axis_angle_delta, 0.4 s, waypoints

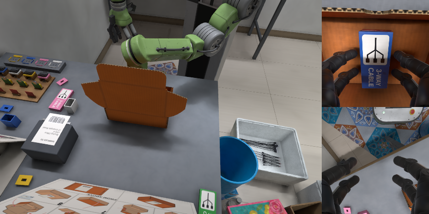R 348 -209 126, 0 0 -100, 0 100 0, 61, tips 19 -38 146, 18 39 147, -18 39 146, -18 -38 146. L 527 33 34, 0 0 -100, -45 89 0, 61, tips 18 38 146, 18 -39 147, -18 -38 147, -18 38 146. Base. Camera 883 364 634, -52 -34 -79, -59 81 3

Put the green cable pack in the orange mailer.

right position: 0.0 0.0 0.0; gripper: 6.0; thumb: 0.0 0.0 0.0; index: 0.0 0.0 0.0; middle: 0.0 0.0 0.0; ring: 0.0 -0.1 0.0
left position: 0.0 0.0 7.6; gripper: 6.1; thumb: 0.0 0.0 0.0; index: 0.0 0.0 0.0; middle: 0.0 0.0 0.0; ring: 0.0 0.1 0.0
base: 0.0 0.0 0.0
